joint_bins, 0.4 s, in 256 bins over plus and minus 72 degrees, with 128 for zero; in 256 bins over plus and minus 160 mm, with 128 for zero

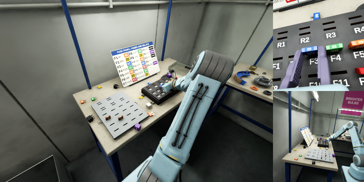R joints 78 35 17 105 65 50 37, 429 -455 65, 85 0 -52, 0 -100 1, 28. Torso joints 424. Base. Head -38 38. Camera 7 132 561, 61 -49 -62, -62 -78 0

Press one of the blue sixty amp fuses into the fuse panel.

127 129 127 128 127 127 129 0 128 128 128 128 128 128
